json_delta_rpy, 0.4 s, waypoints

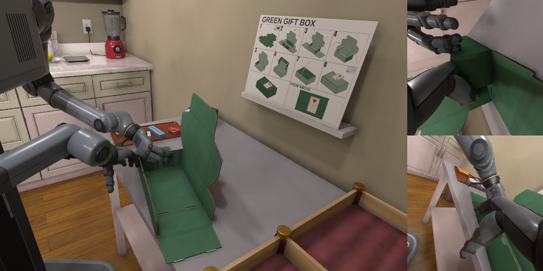R 317 55 51, 3 16 -99, 19 97 16, 96, tips 17 -11 122, 29 103 124, 6 106 125, -18 104 121. L 447 171 44, 86 16 -49, -19 98 -1, 0, tips 18 -39 122, 24 -53 125, 6 -52 124, -13 -50 121. Base. Camera 559 -601 529, 2 89 -45, 100 0 4

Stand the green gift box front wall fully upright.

{"right": {"position": {"x": 4.7, "y": -6.5, "z": -2.3}, "rotation": {"roll": -0.2, "pitch": 0.2, "yaw": -0.2}, "grip": 0.99, "thumb": {"thumb_x": 0.1, "thumb_y": -0.1, "thumb_z": 0.3}, "index": {"index_x": -0.3, "index_y": 1.2, "index_z": -0.1}, "middle": {"middle_x": 0.0, "middle_y": -0.2, "middle_z": 0.0}, "ring": {"ring_x": 0.0, "ring_y": 2.3, "ring_z": -0.7}}, "left": {"position": {"x": -6.7, "y": 4.4, "z": -14.0}, "rotation": {"roll": 1.0, "pitch": 0.1, "yaw": 2.7}, "thumb": {"thumb_x": 2.1, "thumb_y": -24.4, "thumb_z": -10.9}, "index": {"index_x": -1.0, "index_y": 15.3, "index_z": -7.3}, "middle": {"middle_x": 0.0, "middle_y": 6.3, "middle_z": -3.3}, "ring": {"ring_x": 0.0, "ring_y": 3.2, "ring_z": -1.4}}}
